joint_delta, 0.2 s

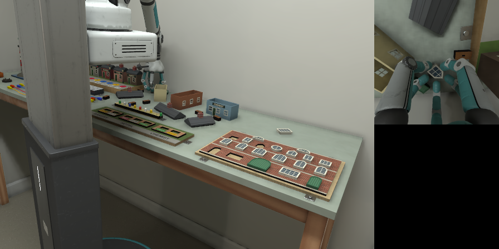R joints -44 66 73 0 41 -1, 516 446 875, 0 0 -100, 71 71 0, 38, tips 0 -29 146, 24 -8 145, 15 21 146, -15 21 145, -25 -8 145. Torso joints 829. Base. Camera -315 -819 1244, 61 71 -35, 77 -63 6

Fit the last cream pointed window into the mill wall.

R500508495500497500497t500503501i498501501m499498501r501498501l502501501 B500500500
